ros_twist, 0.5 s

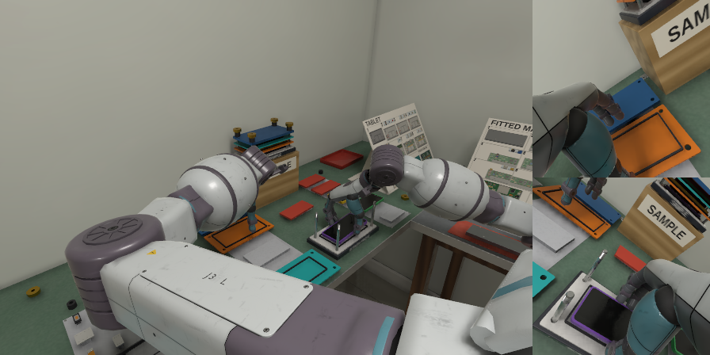R 627 -320 898, -6 -7 -100, 100 2 -6, 63, tips 21 16 153, 34 100 155, 9 100 154. L 851 -84 918, 1 -1 -100, -100 -1 -1, 98, tips 21 1 154, 34 -117 155, 9 -117 154. Base. Camera 151 390 1466, 69 -58 -44, -65 -76 -3

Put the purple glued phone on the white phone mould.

right_twist: {linear: {x: 0.004, y: 0.005, z: -0.003}, angular: {x: -0.01, y: -0.02, z: 0.01}}
right_gripper: {position: 0.049}
right_thumb: {thumb_x: 0.000, thumb_y: 0.000, thumb_z: 0.000}
right_index: {index_x: 0.000, index_y: 0.000, index_z: 0.000}
right_middle: {middle_x: 0.000, middle_y: 0.000, middle_z: 0.000}
left_twist: {linear: {x: 0.000, y: 0.000, z: 0.000}, angular: {x: 0.00, y: 0.00, z: 0.00}}
left_gripper: {position: 0.098}
left_thumb: {thumb_x: 0.000, thumb_y: 0.000, thumb_z: 0.000}
left_index: {index_x: 0.000, index_y: 0.000, index_z: 0.000}
left_middle: {middle_x: 0.000, middle_y: 0.000, middle_z: 0.000}
cmd_vel: {linear: {x: 0.000, y: 0.000}, angular: {z: 0.000}}
